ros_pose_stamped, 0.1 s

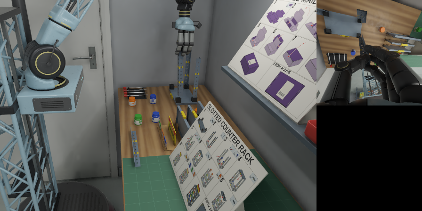R 696 283 1132, -3 -19 -98, 12 -98 18, 0, tips 0 -10 174, 30 -7 173, 0 9 179, -30 -7 172. Base. Camera 349 -1068 1509, 15 88 -45, 99 -15 3
pose: {position: {x: 0.6961, y: 0.2830, z: 1.1316}, orientation: {x: 0.994, y: 0.059, z: -0.020, w: 0.094}}
gripper: {position: 0.0000}
thumb: {thumb_x: 0.0000, thumb_y: -0.0101, thumb_z: 0.1742}
index: {index_x: 0.0303, index_y: -0.0067, index_z: 0.1726}
middle: {middle_x: 0.0000, middle_y: 0.0092, middle_z: 0.1789}
ring: {ring_x: -0.0303, ring_y: -0.0066, ring_z: 0.1723}
base: {forward: 0.0000, left: 0.0000, turn_left: 0.000}

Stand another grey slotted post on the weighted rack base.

pose: {position: {x: 0.7081, y: 0.3059, z: 1.1246}, orientation: {x: 0.995, y: 0.016, z: -0.019, w: 0.095}}
thumb: {thumb_x: 0.0000, thumb_y: 0.0050, thumb_z: 0.1669}
index: {index_x: 0.0303, index_y: -0.0062, index_z: 0.1726}
middle: {middle_x: 0.0000, middle_y: -0.0133, middle_z: 0.1683}
ring: {ring_x: -0.0303, ring_y: -0.0076, ring_z: 0.1723}
base: {forward: 0.0002, left: 0.0000, turn_left: 0.000}
